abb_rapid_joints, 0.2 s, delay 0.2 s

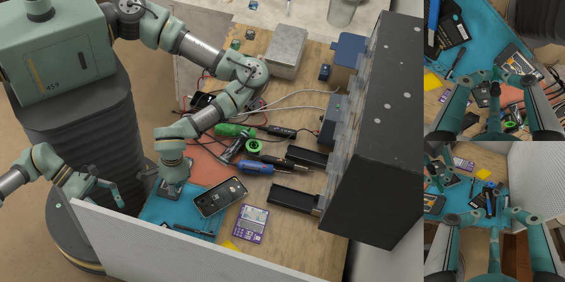R joints 78 31 -126 142 15 -94 -131, 411 -30 141, 71 50 -50, 49 -86 -15, 36, tips 0 -26 146, 23 13 147, -22 12 146. L joints 74 41 -92 123 106 -104 140, 392 161 92, 0 0 -100, -91 -42 0, 6, tips 0 14 146, 10 -5 147, -8 -3 146. Torso joints 376. Base. Camera 1015 -79 1259, -50 29 -82, 48 87 1
T_ROB_R: MoveAbsJ [77.7,31.1,-126.4,142.3,15.0,-94.1,-130.6], vmax, fine, tool0;
T_ROB_R: g_MoveTo 35.5;
T_ROB_R: Set_thumb [0.0,-25.9,146.5];
T_ROB_R: Set_index [22.8,13.1,146.8];
T_ROB_R: Set_middle [-21.7,12.5,146.2];
T_ROB_L: MoveAbsJ [73.9,40.6,-91.9,122.6,105.6,-104.3,140.4], vmax, fine, tool0;
T_ROB_L: g_MoveTo 6.1;
T_ROB_L: Set_thumb [0.0,13.9,146.0];
T_ROB_L: Set_index [9.5,-4.6,146.7];
T_ROB_L: Set_middle [-7.9,-3.3,145.8];
Set_torso [376.4];
Set_base [0.0,0.0,0.0];

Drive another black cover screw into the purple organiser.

T_ROB_R: MoveAbsJ [77.8,31.1,-126.4,142.3,15.0,-94.2,-130.6], vmax, fine, tool0;
T_ROB_R: g_MoveTo 35.7;
T_ROB_R: Set_thumb [0.0,-25.4,146.1];
T_ROB_R: Set_index [22.3,13.2,146.2];
T_ROB_R: Set_middle [-21.9,12.5,146.2];
T_ROB_L: MoveAbsJ [75.4,40.9,-93.3,122.8,105.7,-102.9,154.0], vmax, fine, tool0;
T_ROB_L: g_MoveTo 29.9;
T_ROB_L: Set_thumb [-1.0,-15.5,126.5];
T_ROB_L: Set_index [-15.9,15.9,123.7];
T_ROB_L: Set_middle [16.1,17.2,123.3];
Set_base [-0.1,0.1,0.0];
